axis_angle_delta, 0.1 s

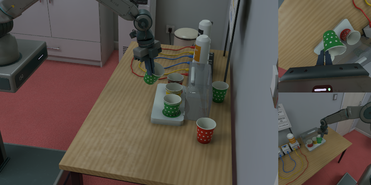R 707 18 186, 17 2 -98, 62 77 12, 4. Base. Camera 857 -1207 856, -13 84 -53, 99 17 2

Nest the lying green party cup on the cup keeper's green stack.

position: 2.2 -2.3 1.2; rotation: -0.50 -0.75 0.43 9.4; gripper: 0.0
